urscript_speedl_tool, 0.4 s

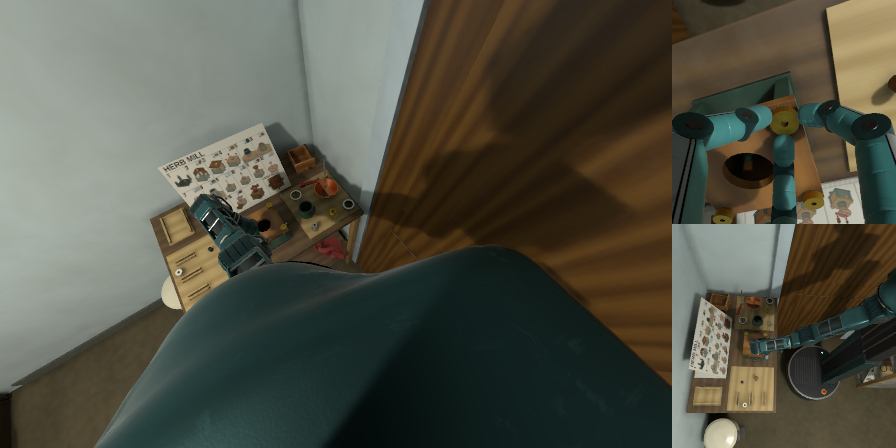R -309 790 320, -1 100 0, -98 -1 21, 22, tips 0 -20 151, 19 11 151, -14 8 149. Base. Camera 1702, 0 89 45, 100 0 0

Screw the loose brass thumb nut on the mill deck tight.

speedl(in_tool([0.000, 0.001, 0.001, -0.01, 0.00, -1.93]), a=5)
rq_move(217)
set_thumb([0.000, 0.000, 0.000])
set_index([0.000, 0.000, 0.000])
set_middle([0.000, 0.000, 0.000])
set_base([0.000, 0.000, 0.000])
